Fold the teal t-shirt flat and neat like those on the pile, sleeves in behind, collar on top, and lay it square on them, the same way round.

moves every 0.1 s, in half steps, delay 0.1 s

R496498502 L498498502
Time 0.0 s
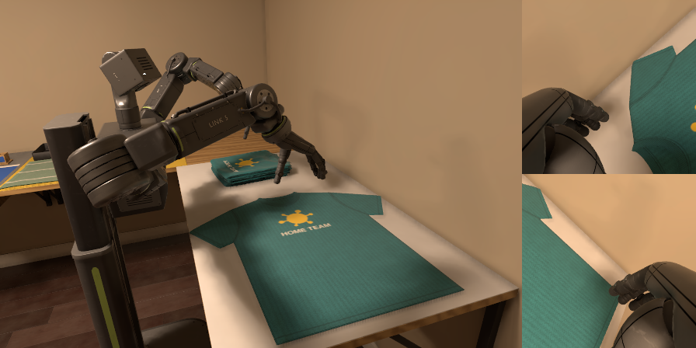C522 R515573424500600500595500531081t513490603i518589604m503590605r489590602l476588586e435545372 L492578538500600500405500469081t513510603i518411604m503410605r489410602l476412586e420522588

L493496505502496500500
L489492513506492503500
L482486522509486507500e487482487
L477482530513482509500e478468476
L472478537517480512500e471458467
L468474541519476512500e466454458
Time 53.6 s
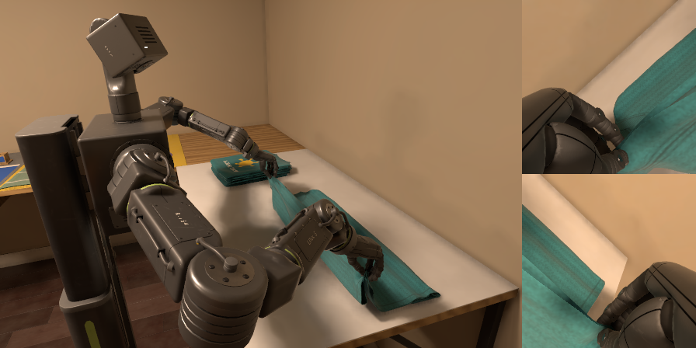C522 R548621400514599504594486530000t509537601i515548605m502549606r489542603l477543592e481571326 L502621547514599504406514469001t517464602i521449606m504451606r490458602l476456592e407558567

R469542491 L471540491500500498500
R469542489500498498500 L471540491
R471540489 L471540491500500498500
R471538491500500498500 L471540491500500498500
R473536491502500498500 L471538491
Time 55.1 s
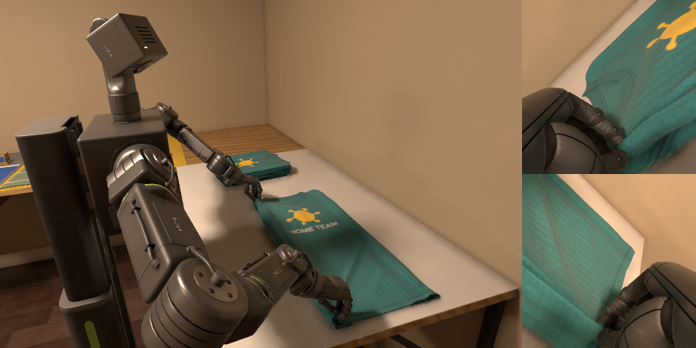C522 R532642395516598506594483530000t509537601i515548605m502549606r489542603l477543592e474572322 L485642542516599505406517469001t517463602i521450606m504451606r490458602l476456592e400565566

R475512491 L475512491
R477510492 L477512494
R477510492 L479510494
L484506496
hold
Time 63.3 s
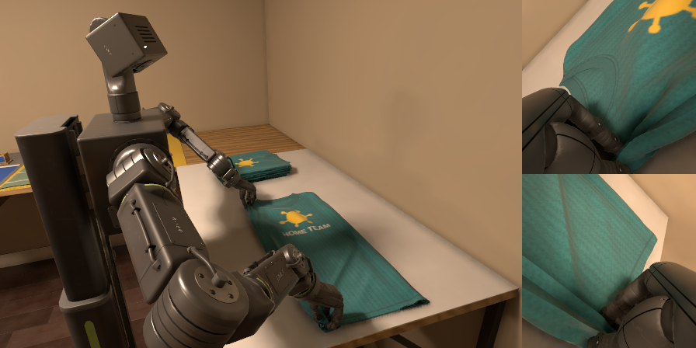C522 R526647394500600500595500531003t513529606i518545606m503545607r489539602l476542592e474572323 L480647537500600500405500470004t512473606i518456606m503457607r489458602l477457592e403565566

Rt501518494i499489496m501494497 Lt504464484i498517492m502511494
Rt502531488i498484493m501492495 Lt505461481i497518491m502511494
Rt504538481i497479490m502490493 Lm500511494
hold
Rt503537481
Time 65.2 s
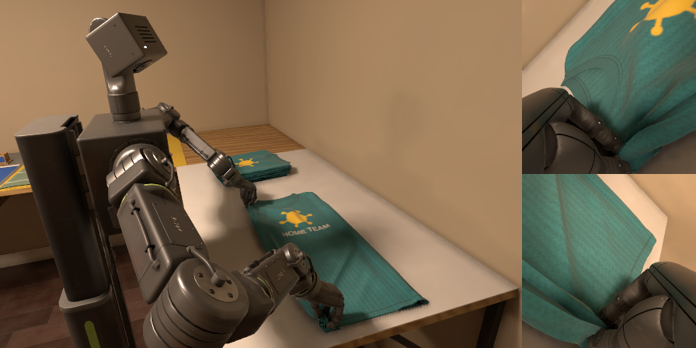C522 R526646393500600500595500531001t514530606i519544606m505544606r489539602l477540592e474572323 L480646538500600500405500470002t514470606i518455606m506456607r489462602l477460592e403565566

R514466499500502502500 L511466509
R516464500 L513462509
R520460502 L517460510
R520460504500500498500 L519460508
R523458506 L521458508500500498500
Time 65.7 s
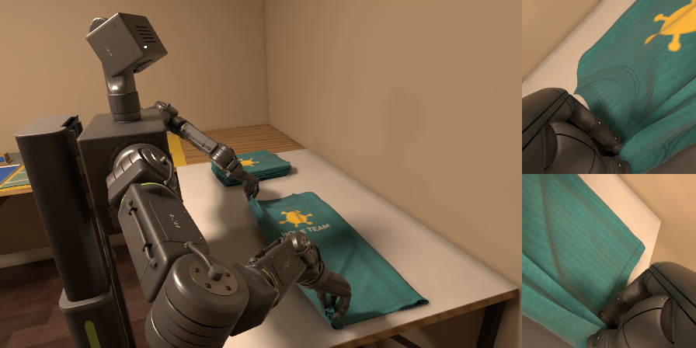C522 R530639394499600500595501530001t514530606i519544606m505544606r489539602l477540592e475570322 L483639540500600500405500469002t514470606i518455606m506456607r489462602l477460592e401563566

R523458506500500496500 L523458508
R525458507500500496500 L525456509500500496500
R525458507500500496500 L527458509500500496500
R527460509e515494508 L527460509
R529460509500500496500 L527462509500500496500
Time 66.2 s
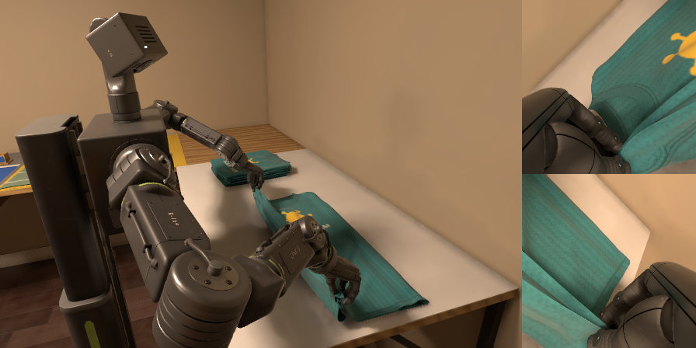C522 R535631395502600500595498530001t514531606i519544606m505544606r489539602l477540592e476569323 L488631541502600501405502469002t514470606i518455606m506456607r489462602l477460592e402561567

R529464509 L527464509
R527466509502500496500 L527464509502500496500
R525470509 L525468509
R523472506 L523472506500500496500
R521474506500500496500 L521476506
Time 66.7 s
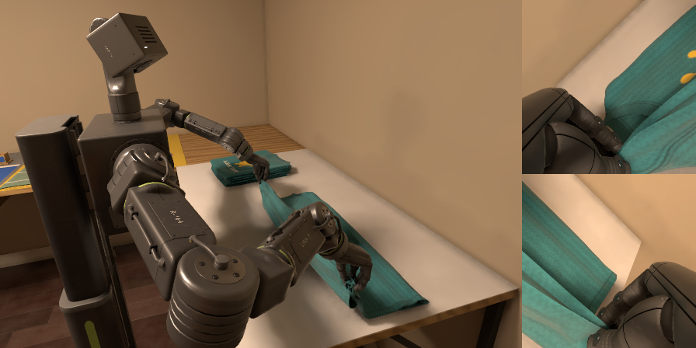C522 R541624397503600501595497530001t514531606i519544606m505544606r489539602l477540592e479569324 L494624543503600501405504469002t514470606i518455606m506456607r489462602l477460592e404560567

R517478506 L517480506
L512486503
hold
R500498500
hold
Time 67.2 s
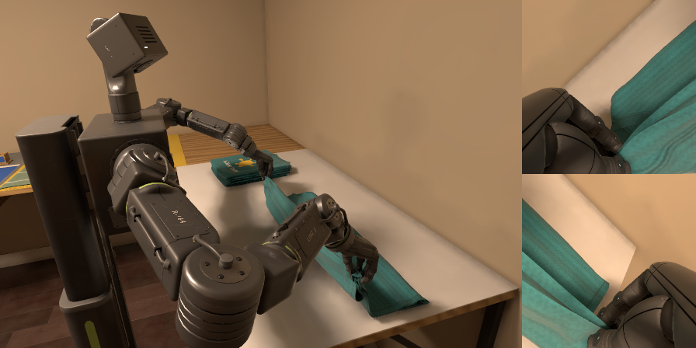C522 R544621398505600501595495530001t514531606i519544606m505544606r489539602l477540592e481569326 L497621544504600501405505469002t514470606i518455606m506456607r489462602l477460592e406559567

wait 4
L498498500
hold
hold
hold
R494502497 L494502501
R488506495 L488508501
R483510490 L482512500502500498500
R481512490 L478514498
R479514490 L476516497
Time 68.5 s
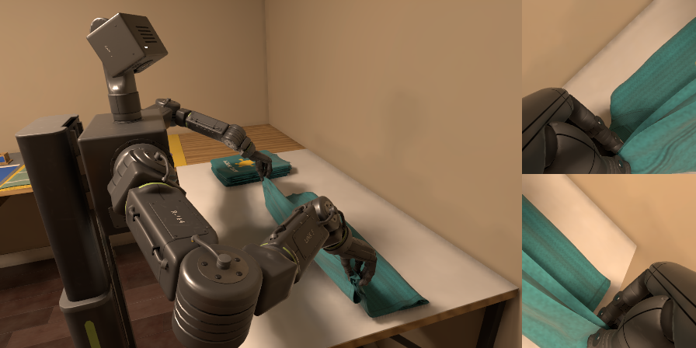C522 R543622397505600501595495530001t514531606i519544606m505544606r489539602l477540592e480569325 L496622544505600502405505469002t514470606i518455606m506456607r489462602l477460592e405560567

R477516490502498500500 L476516496
R475518489 L474518495
R473518489 L473518493
R469518489 L469520491500500498500
R467520488500500498500 L467520490
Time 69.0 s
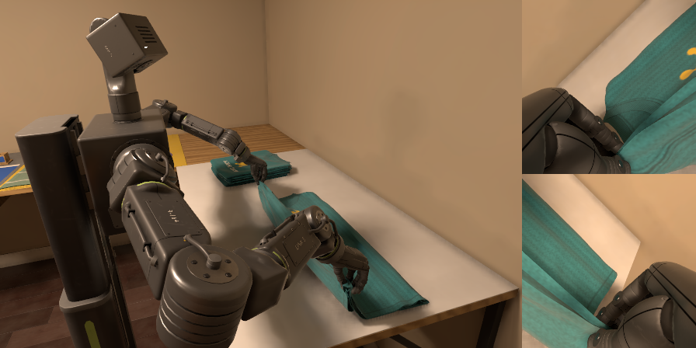C522 R539625396505600502595495531001t514531606i519544606m505544606r489538602l477540592e477567323 L492625544505600502405506469002t514470606i518455606m506456607r489462602l477460592e401561567

R465520488 L465520490
R465522488 L465522490
R465520488 L465522488500500498500
R463522488 L463522488
R463522488500500498500 L463522488
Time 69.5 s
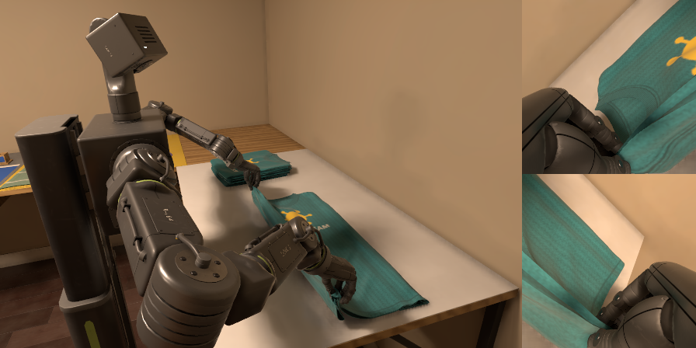C522 R532630394506600502595494531001t514531606i519544606m505544606r489538602l477540592e473565321 L485630542506600502405507469002t514470606i518455606m506456607r489462602l477460592e397562566

R463524488 L463522488
R463524488 L463524488500500498500
R463524488502500498500 L463524488
R463524488 L463526490
R465524488 L465524490500500498500
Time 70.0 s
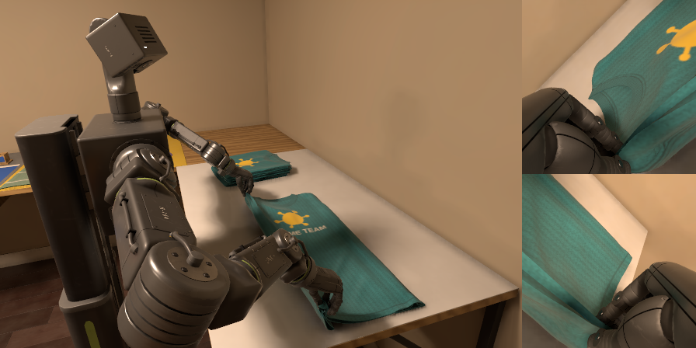C522 R525635391507600503595492531001t514531606i519544606m505544606r489539602l477540592e470563319 L478635539508600503405508469002t514470606i518455606m506456607r489462602l477460592e392562565

R465524488500500498500 L467524488
R467522488 L467522488
R469522491 L469522491502500498500
R469520491 L469520491
R471520491500500498500 L471520491
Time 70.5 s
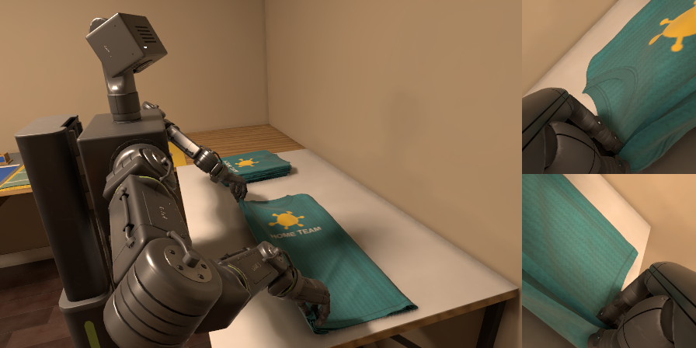C522 R518640389508600503595491531001t514531606i519544606m505544606r489539602l477540592e468562318 L471640537509600503405509469002t514470606i518455606m506456607r489462602l477460592e389563565

R473518491 L473518491500500498500
R475516491 L475518493
R477516494 L477516494
R479514494 L481514494
R483512494500500498500 L483512494500500498500
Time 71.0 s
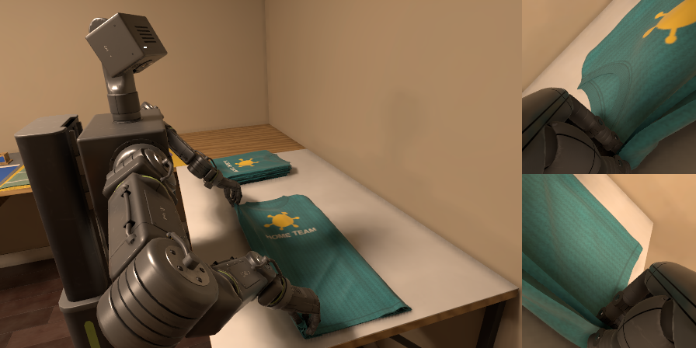C522 R514643387509600503595491531001t514531606i519544606m505544606r489539602l477540592e467562318 L467643535510599503405510469002t514470606i518455606m506456607r489462602l477460592e387563564

L488508497
R492504497
hold
hold
L498500500
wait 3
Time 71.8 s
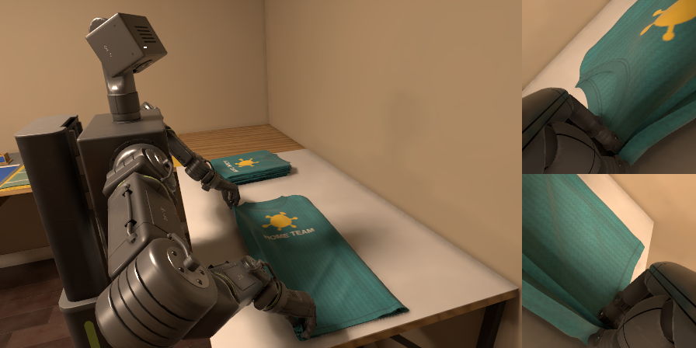C522 R512645387510599503595490531001t514531606i519544606m505544606r489539602l477540592e467562318 L465645535510599503405511469002t514470606i518455606m506456607r489462602l477460592e387563564

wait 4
R498500500t503535482 Lt503465482i497520491
Rt501523490i498490496m499498497r499508501l497507502 Lt502477490i498510496m497504496r499493501l497492502
Rt499496499i499510501m498512500r498522502l497521502 Lt499503498i499488501m497487499r498477503l496480502
R498500500t499476499i500525499m499526499r500528500l499528501 L498498498500500502500t499521499i499475499m498476498r499469500l499471501
R498500502t499473499i499526498m499525499r501523500l502524499 Lt500527499i500475498m500474499r501475499l502474498
R498500502500500502500t500477499i499519498m500516499r502511499l502513498 Lm500483499
Rt500491499m500507499r501508499l503505499 Lt500509499i500493499m500493499r501494499l502493498
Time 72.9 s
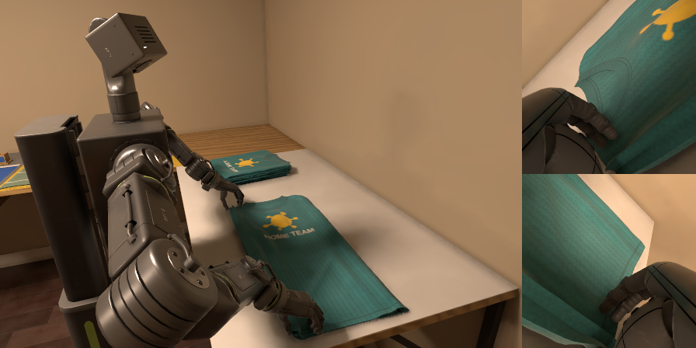C522 R512645387510599503595490531045t513511605i518568606m503569605r489567603l475569593e467562318 L465645535510599503405510469045t513489605i518432606m504431606r489432603l476431593e387563564

R498498502t500498500m500502500l502504499 L498500498
Rl501503499
Rl500502499 L498500498500500502500m500501500l500497499
Rl499502499 L498498498l500497499
R496500502l499503499
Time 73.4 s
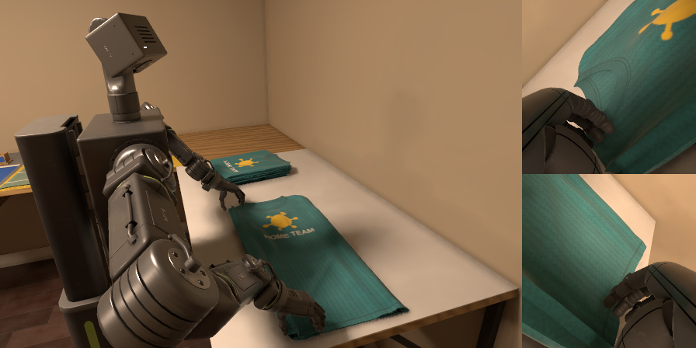C522 R511645387509600503595491531054t513506605i517572605m503572605r489573602l477572593e467562318 L465645534509600503405510469053t513494604i518428605m504428605r489428603l477427592e387563564

Rl500502499 L498498496
Rl500502499
R498498502500500502500
Rl499504499
Rl499504499
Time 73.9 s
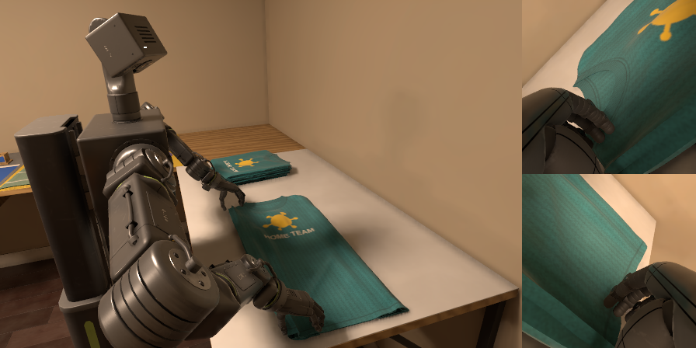C522 R511645388509600503595491531053t513506605i517572605m503572605r489573602l478571593e467562318 L465645534509600503405509469053t513494604i518428605m504428605r489428603l477426592e388563564

Rl499503499
Rl499502499
Rl500500499
Rl500499500
hold
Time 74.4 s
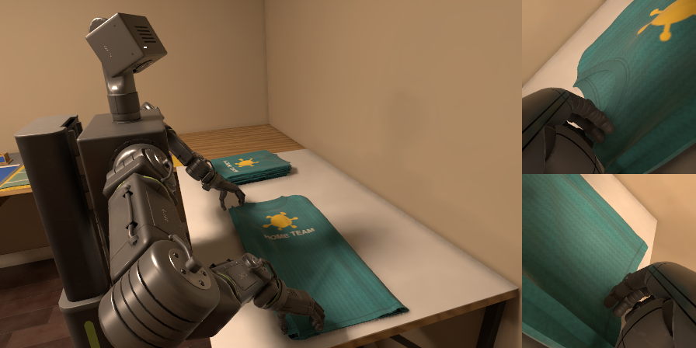C522 R511645388508600503595492531053t513506605i517572605m503572605r489573602l477575591e467562318 L465645534509600503405509469053t513494604i518428605m504428605r489428603l477426592e388563564

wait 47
R500484500 L500488500498500502500
R502470500500500502500 L502476498498500504500
R512456505498498504500 L508464499497500506500
R523450514 L514458499497498506500
R539450526497496506500 L526456501498496504500
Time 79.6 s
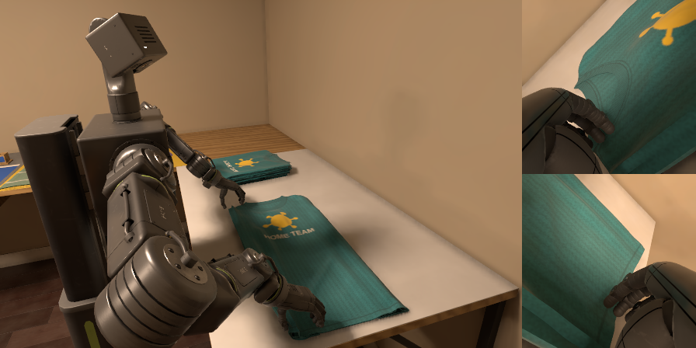C522 R512642388507600502595493531053t513506605i517572605m503572605r489573602l477574592e466560318 L465642534507600502405507469053t513494604i518428605m504428605r489428603l477426592e386563564

R553452536499494506500 L538456502498494504500
R562456543499492506500 L548456501498494504500
R563460549500490504500 L552458501499492506500
R559464554498490504500 L552462499499490506500
R554468558498488502500 L553466495500488504500
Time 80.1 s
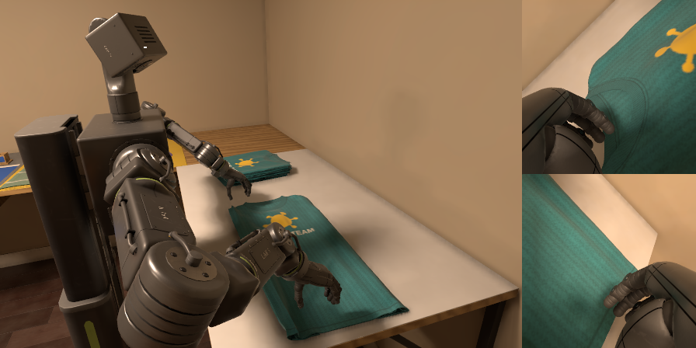C522 R522632395503600501594497535053t513506605i517572605m503572605r489573602l477574592e471564320 L473634534503600501406503466053t513494604i518428605m504428605r489428603l477426592e390562565

R548474557498488502500 L551470493498488504500
R544478557500490502500 L547474491498490502500
R539486552500492502500e550530537 L543478490498490502500e558494504
R531488546500494502500 L535482492500492502500
R521494530 L523488492
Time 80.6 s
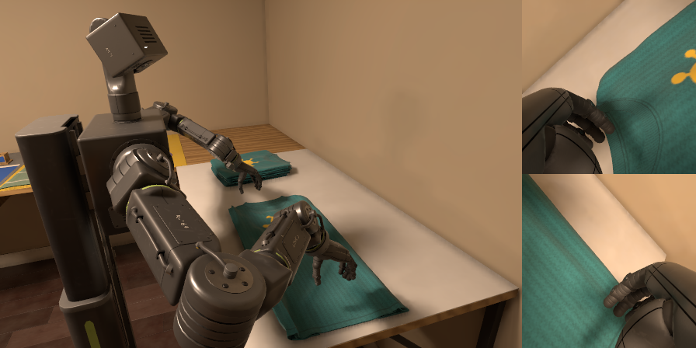C522 R532627406500600500591500542053t513506605i517572605m503572605r489573602l477574592e481573327 L483628533500600500409500458053t513494604i518428605m504428605r489428603l477426592e402563567

hold
R502498504 L502498498
hold
hold
hold
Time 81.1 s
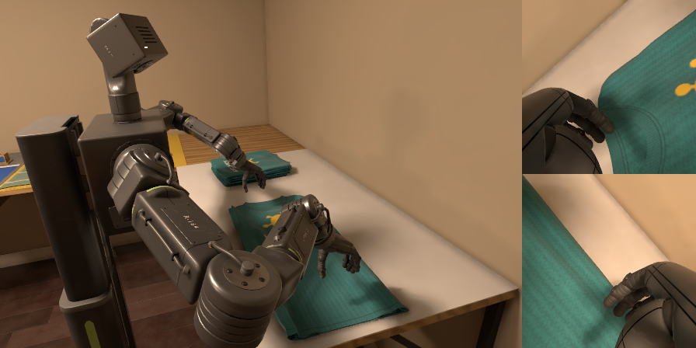C522 R535627410500600500590500543053t513506605i517572605m503572605r489573602l477574592e485575330 L486627532500600500410499456053t513494604i518428605m504428605r489428603l477426592e407562567

hold
hold
L498500500
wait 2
B497497503
B490487513
L498498498 B480474527
B471464539
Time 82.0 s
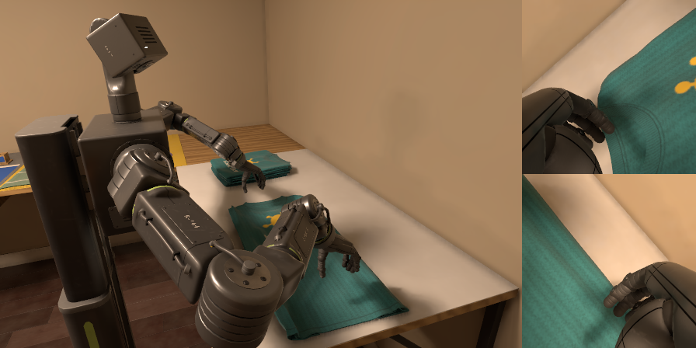C522 R535627411500600499590500544053t513506605i517572605m503572605r489573602l477574592e486575329 L485627532499600499411499455053t513494604i518428605m504428605r489428603l477426592e404562565

B467459543
B469461541
B475468532
B485482519
hold
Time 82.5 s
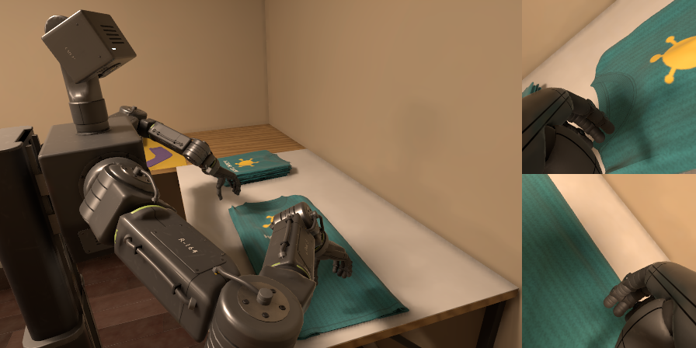C522 R528626404500600500583500556053t513506605i517572605m503572605r489573602l477574592e492575318 L462626517500600500417500444053t513494604i518428605m504428605r489428603l477426592e379562541

hold
hold
hold
hold
hold
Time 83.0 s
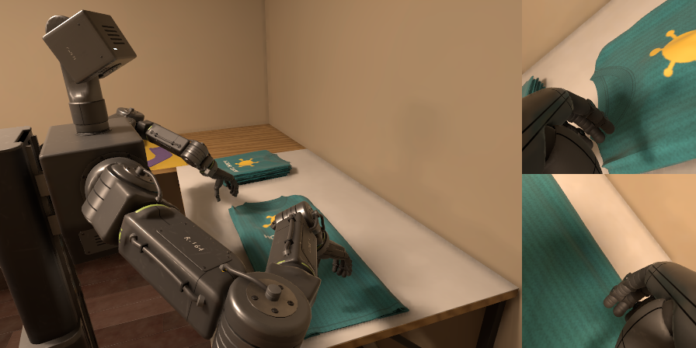C522 R529627405500600500582500557053t513506605i517572605m503572605r489573602l477574592e492575317 L462627518500600499418499443053t513494604i518428605m504428605r489428603l477426592e377562539

hold
hold
hold
hold
hold
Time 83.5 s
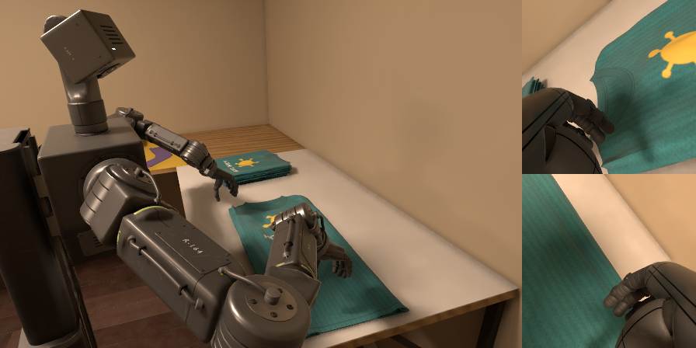C522 R529627405500600500582500557053t513506605i517572605m503572605r489573602l477574592e492575317 L461627518500600500418499443053t513494604i518428605m504428605r489428603l477426592e377562539

R499500508500496500500t500497500i500503500m500503500r500503500l500503499 L503500490500496500500t500502500i500498500m500498500r500498500
R502502518500490500500t500496500i500504500m500504500r500504500l500504499 L508502481500490500500t500504500i500496500m500495500r500495500l500496499
R505504529500484500500 L513504473500484500500
R509504533500482500500 L515504467500482500500
R508504535500480500500 L518504464500480500500
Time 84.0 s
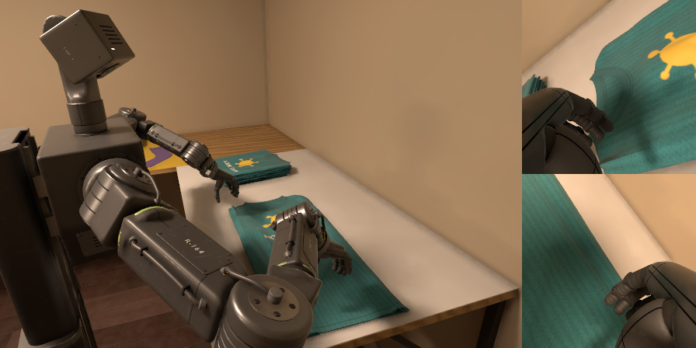C522 R529627407500600500580500560060t513503605i517576605m503576605r489576602l476577591e493576319 L462627515500600500420499439060t513497604i518424605m504424605r489424603l477423591e381562539

R508504539500478500500 L518504460500478500500
R508506543500476500500 L521506454500476500500e589494499
R509506547502474498500 L523508450500474500500e615458494
R511508551502472498500 L526508448500474500500
R511508551502472498500 L525506450502472500500e651404464
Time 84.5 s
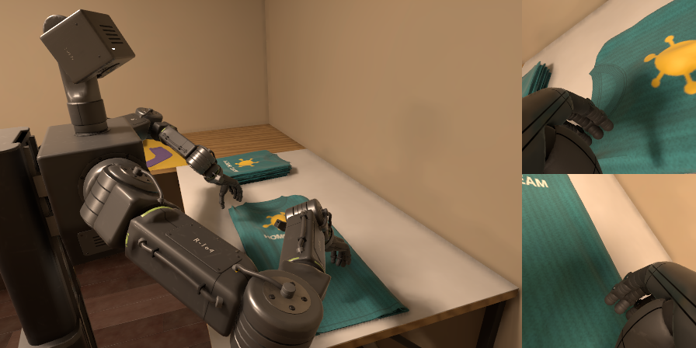C522 R531628414500600499571501571061t513503605i517576605m503576605r489577602l476578591e497579325 L466629508500600499430499429061t513497604i518424605m504423605r489423603l477422591e396562539

R510508553500470500500 L525506450502470500500e652398448
R510508557500468500500 L527506451502468500500e650406431
R512506560500468500500 L528506449502466500500e635428424
R512508562500468500500 L528506443502466500500e623450416
R511508564502466500500 L528506441500466500500e610464413
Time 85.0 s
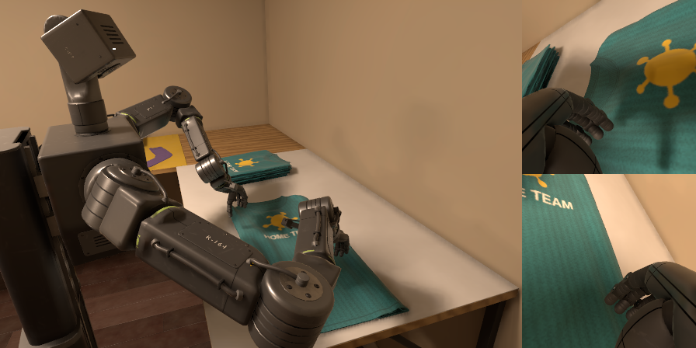C522 R533630425500600500554500584061t513503605i517576605m503576605r489577602l476578591e502582334 L472630498500600499445499416061t513497604i518424605m504423605r489423603l477422591e426545530

R511508564502466500500 L531508439500466500500e600474410
R513508564502466498500 L531510439500466500500e588484413
R513508564500466498500 L531510439500466500500e577492414
R511508564500466498500 L529510439500466500500e567498419
R511508564500466500500 L529508439500466500500e559500420
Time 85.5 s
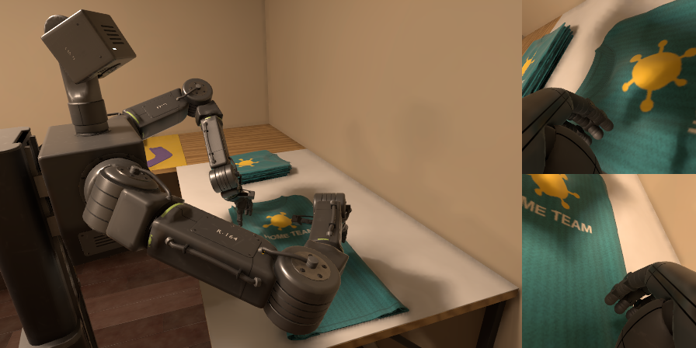C522 R536632439500600500531500595061t513503605i517576605m503576605r489577602l476578591e507584346 L479633485500600500469500405061t513497604i518424605m504423605r489423603l477422591e446539512

R510508561500466500500 L528508441500466500500e552504423
R512508562502468500500 L528508441500468500500e546506426
R510506559502468498500 L526508442500468498500e540508430
R510508557502470498500 L526508444498470498500e536510429
R508508555500470498500 L524506448498472498500e529508435
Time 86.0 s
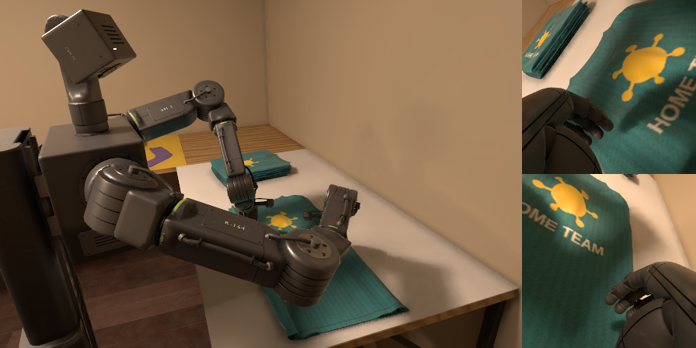C522 R539634452499600500508500600061t513503605i517576605m503576605r489577602l476578591e509585361 L485635473500600500493500400061t513497604i518424605m504423605r489423603l477422591e457540496

R509506551500472498500 L523506450498474500500e527512438
R509506549500474498500 L521506454500474500500e522510442
R507504547500476500500 L521506458500476500500e520512444
R508504543500478500500 L518506462500478500500e516508447
R506504539500480500500 L518506464500480500500e513510453
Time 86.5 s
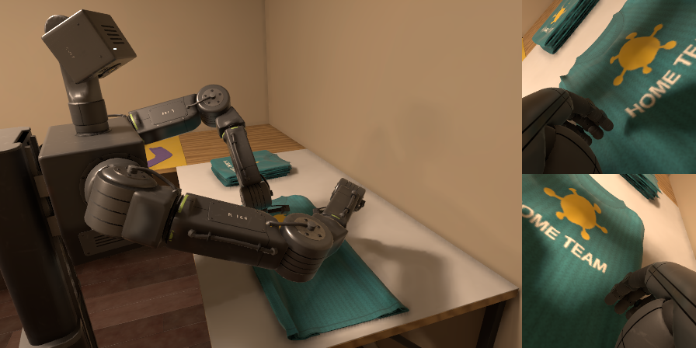C522 R542636462500600500488500599061t513503605i517576605m503576605r489577602l476578591e509586376 L491636463500600500512500401061t513497604i518424605m504423605r489423603l477422591e462542484

R506504535500482498500 L515504467500482500500e510510459
R503502530500484498500 L513504473500484498500e510512463
R500502522 L508502483500488498500e505504474
L503500490e503504486
R498498504
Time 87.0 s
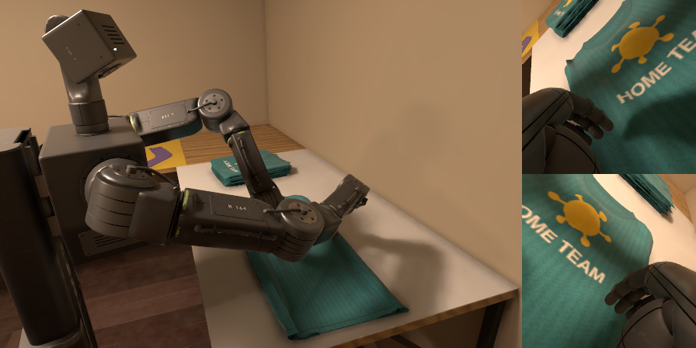C522 R543637469500600500476500597061t513503605i517576605m503576605r489577602l476578591e507585388 L494637457500600501524501403061t513497604i518424605m504423605r489423603l477422591e464543475

hold
hold
hold
R494496485500506500500t500505500i500494500m500495500r500496500l500494501 L497496514500506500500t500493500i500506500m500505500r500504500l500507501
R489494471500512500500 L495494526500514500500e493496531
R485492456500518500500i500494500m500495500r500496500 L494492540500520500500i500506500m500505500r500504500e489494547
